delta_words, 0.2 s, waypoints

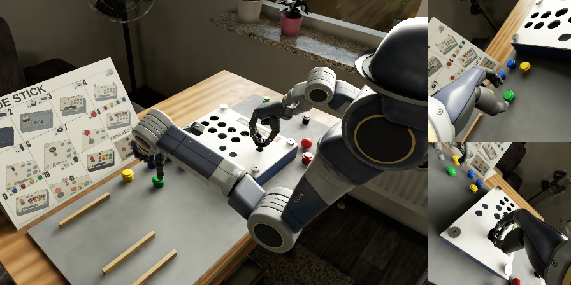R 148 614 798, -4 100 1, -80 -4 60, 17, tips 14 32 124, 24 65 126, 6 62 124, -10 42 56, -22 42 51. L -138 639 699, 0 100 1, 32 1 -95, 45, tips 15 -17 124, 24 -77 125, 7 -77 125, -10 -40 66, -22 -39 59. Base. Camera 715, 1 62 78, 100 -2 0

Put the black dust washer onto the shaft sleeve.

R left 2 tipaway 0 close 14t502511497i498490497m501500500r500500500l501499501 L right 0 close 1t500500500i500500500m500500500r500500500l500500499 B500500500
